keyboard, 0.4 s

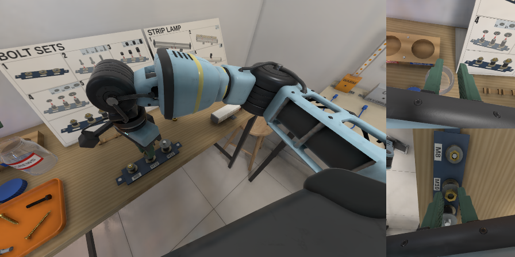R -136 325 204, 0 100 1, -83 -1 55, 24. L -457 205 189, -37 66 65, 87 -1 50, 25. Base. Head -20 48. Camera 1180, 0 74 67, 100 0 0

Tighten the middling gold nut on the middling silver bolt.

R> i1 q50 l1
